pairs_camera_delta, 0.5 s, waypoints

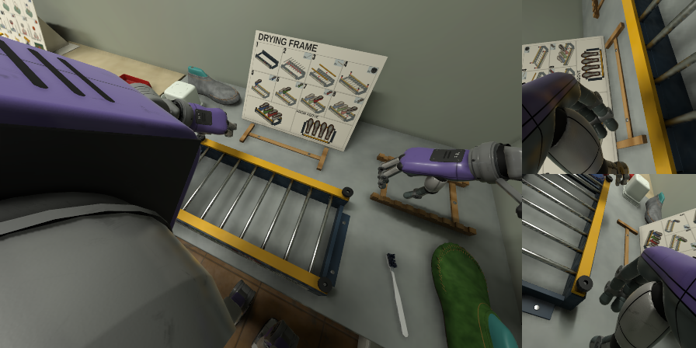R 310 32 430, 4 51 86, -78 -52 35, 36, tips 15 21 124, 24 72 126, 6 72 125, -10 40 66. L -128 -126 564, -6 -5 100, -100 2 -6, 36, tips 15 -22 124, 24 -72 125, 6 -72 125, -10 -40 66. Base. Head 40 57. Camera 540, 0 -54 -84

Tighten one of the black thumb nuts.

R: position x=-44 y=-2 z=+25 rotation rx=-1.7 ry=-18.9 rz=-28.5 grip=-1 thumb thumb_x=+0 thumb_y=+0 thumb_z=+0 index index_x=+0 index_y=+0 index_z=+0 middle middle_x=+0 middle_y=+0 middle_z=+0 ring ring_x=+0 ring_y=+0 ring_z=+0 | L: position x=-19 y=-4 z=+5 rotation rx=-5.3 ry=-8.1 rz=-32.9 thumb thumb_x=+0 thumb_y=+0 thumb_z=+0 index index_x=+0 index_y=+0 index_z=+0 middle middle_x=+0 middle_y=+0 middle_z=-1 ring ring_x=+0 ring_y=+0 ring_z=+0 | base forward=+0 left=+0 turn_left=+0.0
